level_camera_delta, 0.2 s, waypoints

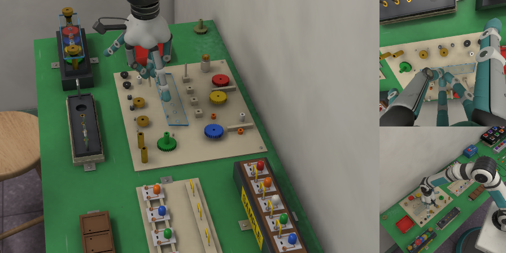R -84 803 1095, 0 100 0, 76 -1 65, 3, tips 0 -8 147, 107 -35 134, 6 8 147, -6 8 147, -109 -36 133. Base. Camera 904, 1 66 75, 100 -1 0

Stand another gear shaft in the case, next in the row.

R454498474500500501498t500503499i504499496m499499498r501497498l498499498
